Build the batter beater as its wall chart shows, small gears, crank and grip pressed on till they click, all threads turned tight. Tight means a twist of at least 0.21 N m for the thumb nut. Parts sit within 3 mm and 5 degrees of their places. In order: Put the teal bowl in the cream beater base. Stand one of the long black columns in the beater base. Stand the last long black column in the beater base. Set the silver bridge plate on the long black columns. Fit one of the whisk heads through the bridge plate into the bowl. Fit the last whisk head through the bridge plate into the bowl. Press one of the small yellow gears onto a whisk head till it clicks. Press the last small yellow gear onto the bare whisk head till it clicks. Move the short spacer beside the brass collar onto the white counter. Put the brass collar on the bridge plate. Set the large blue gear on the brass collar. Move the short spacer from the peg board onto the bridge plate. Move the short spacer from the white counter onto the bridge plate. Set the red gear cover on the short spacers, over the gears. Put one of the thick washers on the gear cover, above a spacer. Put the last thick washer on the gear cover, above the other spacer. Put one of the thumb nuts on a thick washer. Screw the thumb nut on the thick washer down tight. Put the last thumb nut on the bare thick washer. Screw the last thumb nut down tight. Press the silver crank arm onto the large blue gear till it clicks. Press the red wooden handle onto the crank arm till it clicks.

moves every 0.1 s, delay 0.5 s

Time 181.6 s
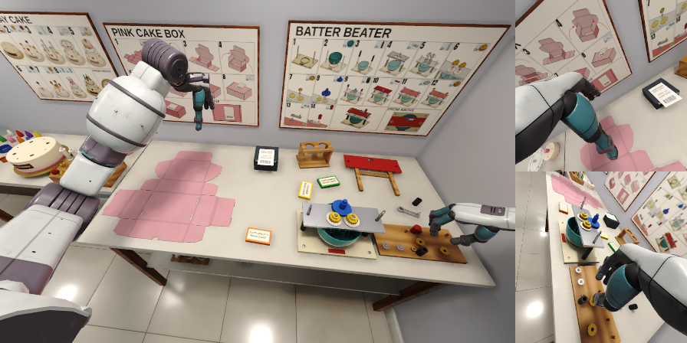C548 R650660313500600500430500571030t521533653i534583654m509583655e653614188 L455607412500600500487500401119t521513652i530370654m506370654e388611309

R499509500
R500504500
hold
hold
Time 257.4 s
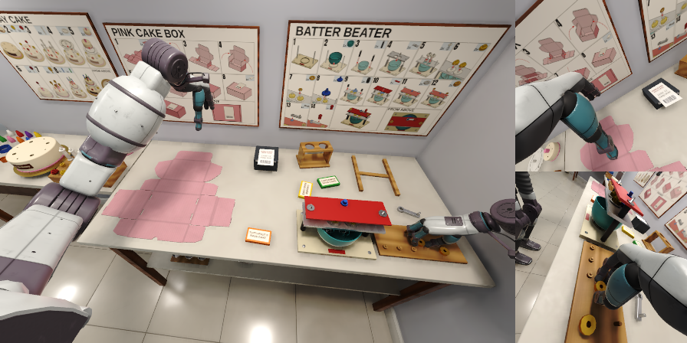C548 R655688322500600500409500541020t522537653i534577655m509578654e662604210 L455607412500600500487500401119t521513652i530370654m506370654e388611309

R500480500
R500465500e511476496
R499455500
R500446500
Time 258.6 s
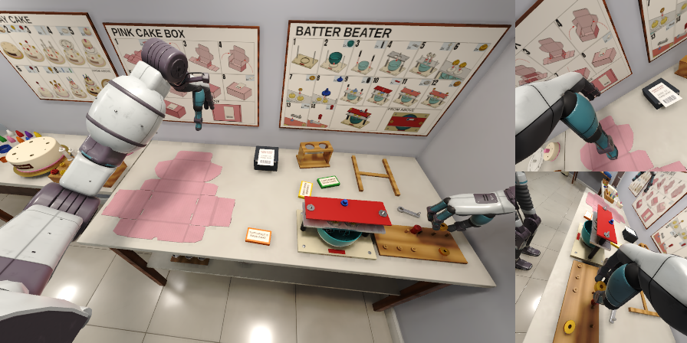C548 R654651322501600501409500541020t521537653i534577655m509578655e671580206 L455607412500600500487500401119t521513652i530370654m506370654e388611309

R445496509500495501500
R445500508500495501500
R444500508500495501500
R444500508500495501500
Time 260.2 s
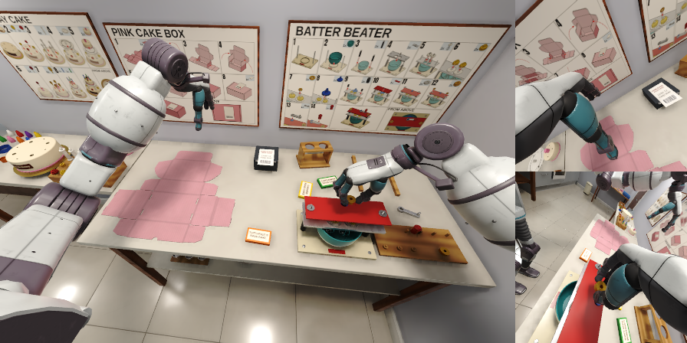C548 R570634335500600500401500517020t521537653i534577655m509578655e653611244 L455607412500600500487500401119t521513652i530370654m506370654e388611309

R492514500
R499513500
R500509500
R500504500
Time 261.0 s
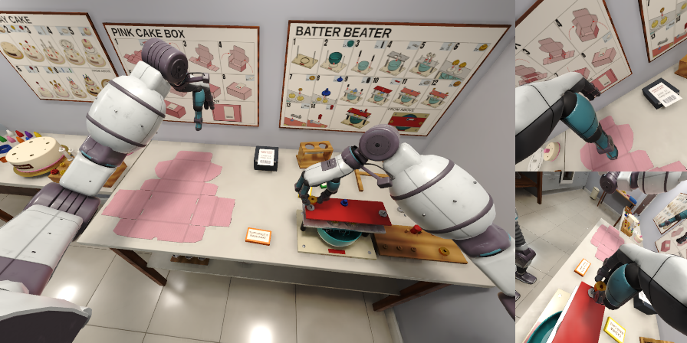C548 R548640338500600500401500511020t521537653i534577655m509578655e641620257 L455607412500600500487500401119t521513652i530370654m506370654e388611309

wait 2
R501504500
R501507499
R501509499500499500500
R501508499
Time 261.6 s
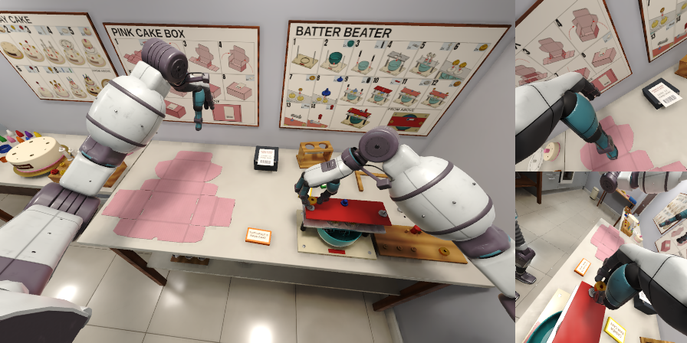C548 R548641338500600500401500512020t521537653i534577655m509578655e641620256 L455607412500600500487500401119t521513652i530370654m506370654e388611309

R500507500
R500505500
R500503500
hold
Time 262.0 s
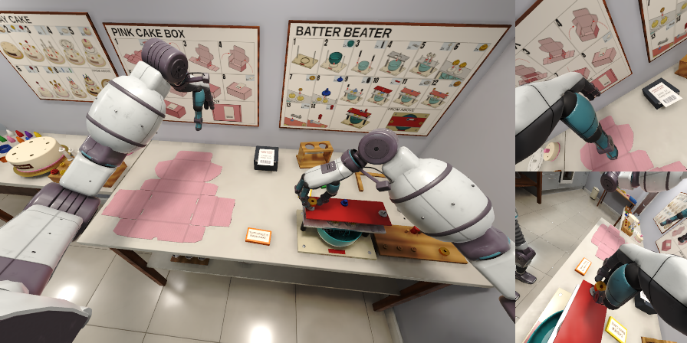C548 R548643337500600500401500511020t521537653i534577655m509578655e641621255 L455607412500600500487500401119t521513652i530370654m506370654e388611309

hold
R499501500
R499502501500503500500
R499502501500519500500
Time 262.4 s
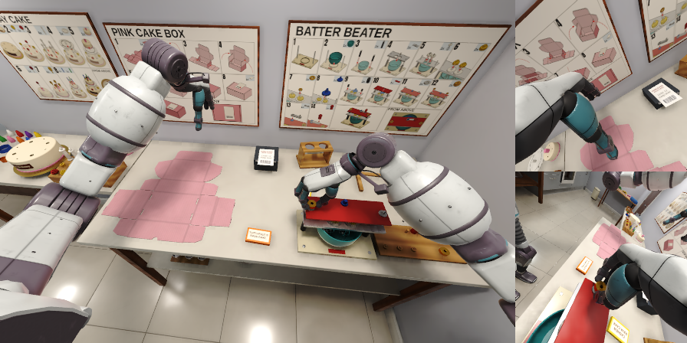C548 R548646337500600500401500511020t521537653i534577655m509578655e641622254 L455607412500600500487500401119t521513652i530370654m506370654e388611309

R500501500500536500500
R500501500501544500500
R500500500501546500500e497516474
R500501500501546500500
R500501500501546500500
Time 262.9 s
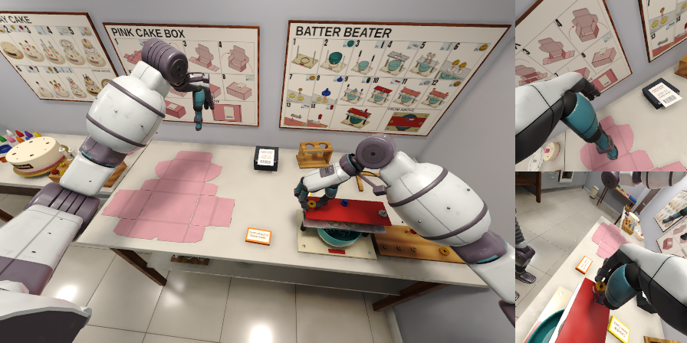C548 R548646337500600500402500521020t522536653i534577655m509577654e642622252 L455607412500600500487500401119t521513652i530370654m506370654e388611309

R500500500501546500500
R500501501501547499500
R500501501501547499500
R500501500501543499500t501514496i499493498m500494497
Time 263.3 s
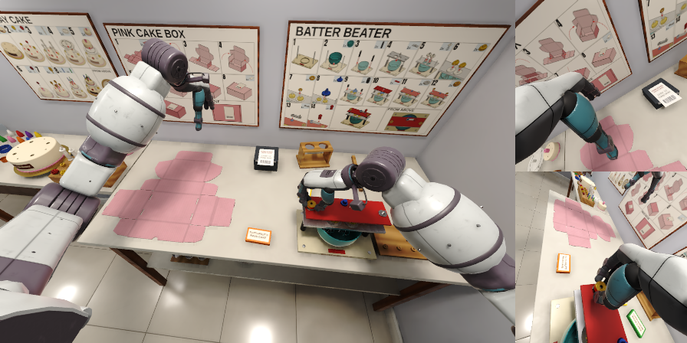C548 R548646338500600499435501576020t521536653i533576655m509577654e641628242 L455607412500600500487500401119t521513652i530370654m506370654e388611309

R500501500500526499500t500505499i500498499m500498499
Rt500499500i500501500m500501500
R501501501500499498500
R501501500500493499500t501500500i500501500
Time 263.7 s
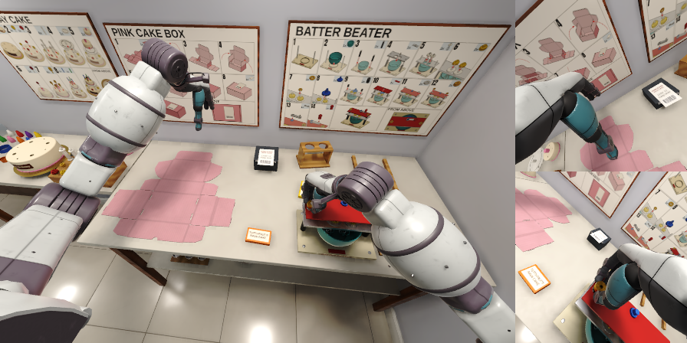C548 R548646338499600500497500600020t521536653i534576655m509577654e627641242 L455607412500600500487500401119t521513652i530370654m506370654e388611309

R500501500500476499500t501500500i500502500m500501500
R500500500499457499500t500498500i500503500m500503500
R501500500499448500500t500496500i500505500m500505500
R502499501500446502500i500503500
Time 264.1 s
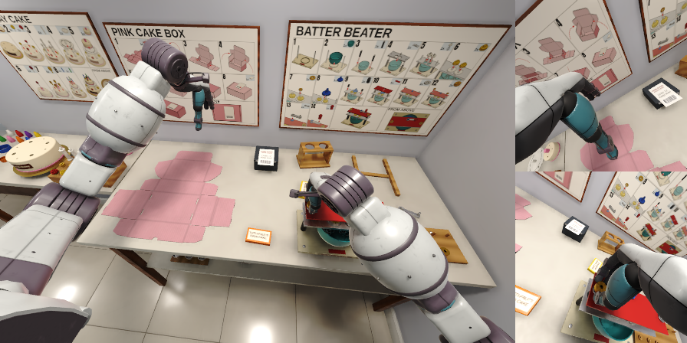C548 R548646338500600500518500598023t521534653i534577655m509578655e620646244 L455607412500600500487500401119t521513652i530370654m506370654e388611309

R502499501499447502500t500499500i500503500e533464505
R501498501499449502500t500501500
R500499501499449502500
R500500501499449502500t500501500e499486530
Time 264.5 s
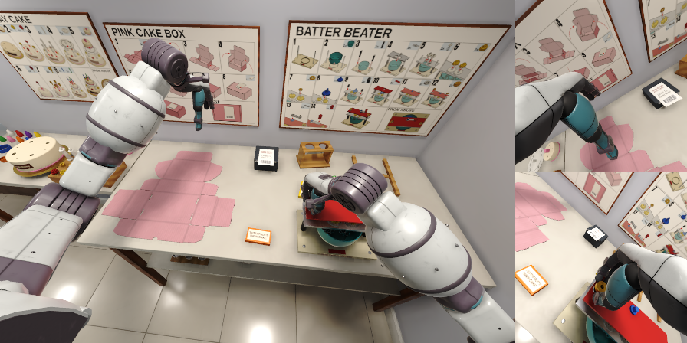C548 R548647337503600499467501594028t521532653i534581655m509581655e634635242 L455607412500600500487500401119t521513652i530370654m506370654e388611309

R500499501498448502500
R499499501498447501500t500502500i500499500m500499500
R500499501498446500500t500506500i500495500m500495500
R499499501498447500500i500495500
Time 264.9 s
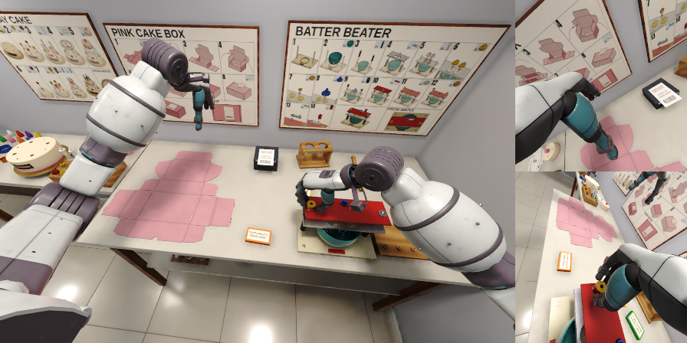C548 R548647337502600501411502546032t521531653i534584655m509584655e644622248 L455607412500600500487500401119t521513652i530370654m506370654e388611309

R499499501499463500500t500505500i500495500m500495500
R499499501499484499500t500502500i500499500m500499500
Rt500509498i499497499m500497499
R500499499t500515495i499493497m500494497
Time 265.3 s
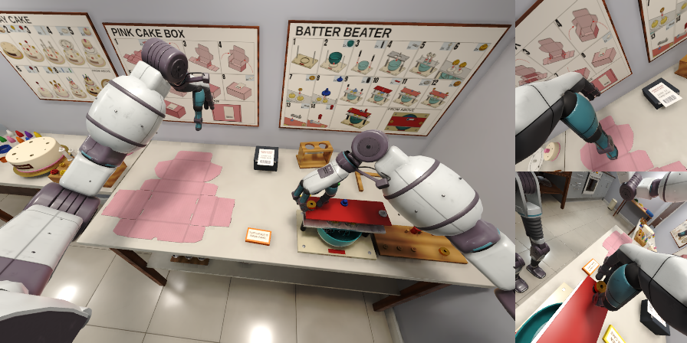C548 R548647337500600501404501472028t521534653i534582655m509582655e638618264 L455607412500600500487500401119t521513652i530370654m506370654e388611309

R500499499500501500500t501518494i499492497m500493496
R499499500500517500500m500493497
R499499500500537500500t501518495i499493498m500492497
R500499499500549501500
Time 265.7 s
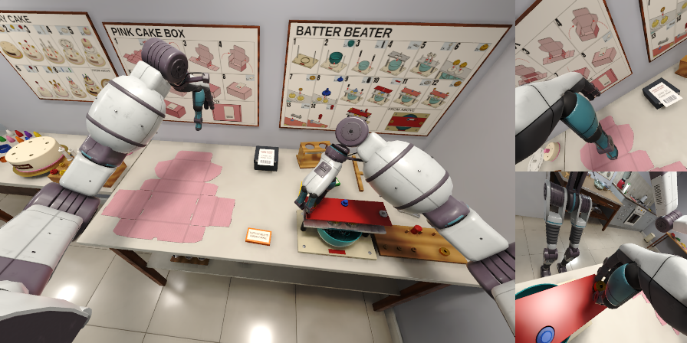C548 R548647338500600500418500442022t522536654i534579655m509579655e634617273 L455607412500600500487500401119t521513652i530370654m506370654e388611309

R500499499501552501500e521507453
R499499499502552501500
R499499500502551501500
R499499500501550501500e506511466
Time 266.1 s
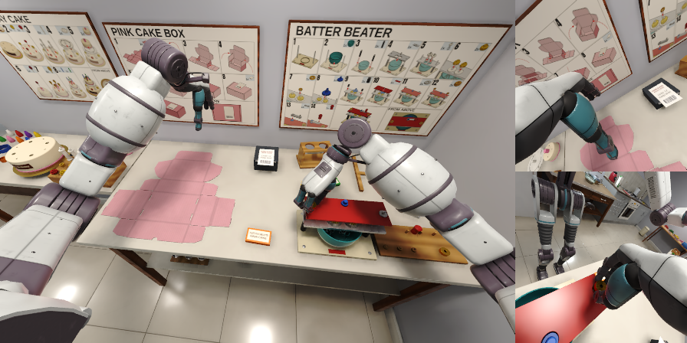C548 R548647337501600499406501465019t522538653i534577654m509577653e637618267 L455607411500600500487500401119t521513652i530370654m506370654e388611309

R499499500501549501500t504518495
R499499500502550500500e486526480
R499499500502551499500
R499499500501552499500
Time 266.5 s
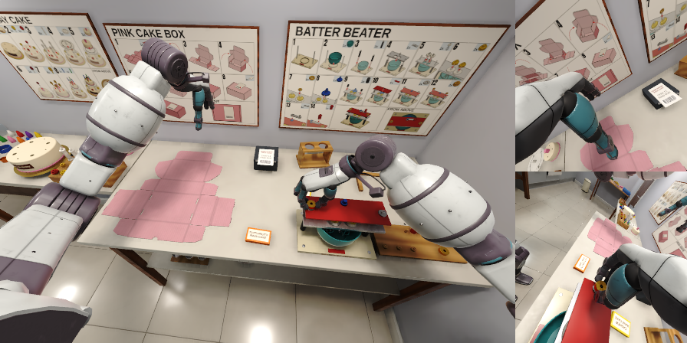C548 R548647338501600499408501538019t520538653i534577654m509577654e644621250 L455607412500600500487500401119t521513652i530370654m506370654e388611309

R499499501501553499500t503517495
R499499501501539499500t502508498i499497499m500497499
Rt499500500i500501500m500501500
R500500501501502498500t501500500
